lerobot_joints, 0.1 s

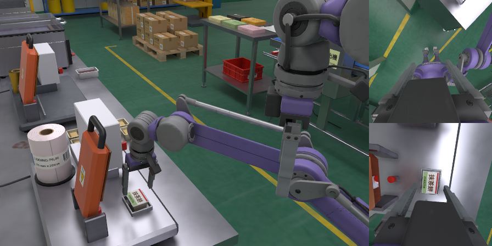R joints 9 49 76 -3 71 37, 685 -309 983, 18 -11 -98, -71 -71 -6, 71. L joints -36 8 33 -4 84 37, 285 -13 1333, 0 0 -100, 0 -100 0, 80. Torso joints 290. Camera 312 458 1653, 25 -85 -47, -96 -28 0
{"right_j1.pos": 9.2, "right_j2.pos": 48.8, "right_j3.pos": 76.3, "right_j4.pos": -3.5, "right_j5.pos": 71.1, "right_j6.pos": 37.2, "right_grip.pos": 89, "left_j1.pos": -36.3, "left_j2.pos": 8.2, "left_j3.pos": 32.6, "left_j4.pos": -4.5, "left_j5.pos": 83.9, "left_j6.pos": 36.5, "left_grip.pos": 100, "t1.pos": 290.2}

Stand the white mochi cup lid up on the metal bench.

{"right_j1.pos": 8.3, "right_j2.pos": 50.4, "right_j3.pos": 78.4, "right_j4.pos": -6.0, "right_j5.pos": 72.3, "right_j6.pos": 38.3, "right_grip.pos": 85, "left_j1.pos": -36.4, "left_j2.pos": 8.1, "left_j3.pos": 32.6, "left_j4.pos": -4.5, "left_j5.pos": 83.9, "left_j6.pos": 36.7, "left_grip.pos": 100, "t1.pos": 290.1}
